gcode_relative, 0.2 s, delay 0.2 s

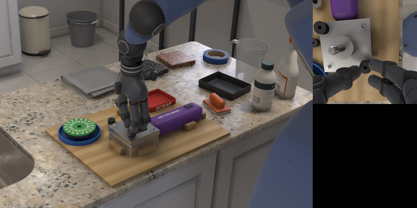R 622 63 1028, 7 -7 -100, -99 15 -8, 12, tips 0 -18 177, 15 16 178, -15 17 178. Base. Camera -369 880 1784, 65 -60 -47, -66 -75 4

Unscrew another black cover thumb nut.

G91 G1 X0.5 Y-0.4 Z-6.1 A0.7 B0.6 C0.0 S24.2
